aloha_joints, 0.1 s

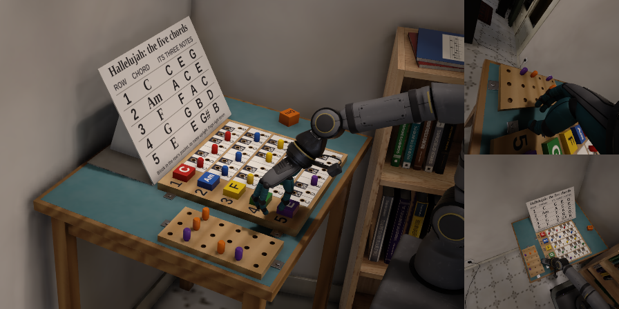R joints 6 -6 20 120 32 37 -49, 424 161 72, 0 0 -100, 73 68 0, 25, tips 13 20 104, 20 58 105, 6 58 105. Torso joints 349. Base. Camera 45 1283 918, 34 -78 -52, -90 -43 7
[0.107, -0.110, 0.351, 2.087, 0.556, 0.647, -0.858, 0.31, 0.013, 0.020, 0.104, 0.020, 0.058, 0.105, 0.006, 0.058, 0.105, 0.349, 0.000, 0.000, 0.000]

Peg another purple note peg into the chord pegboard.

[0.016, 0.029, 0.475, 1.951, 0.343, 0.565, -0.559, 0.31, 0.013, 0.021, 0.104, 0.020, 0.058, 0.105, 0.006, 0.058, 0.105, 0.349, 0.000, 0.000, 0.000]
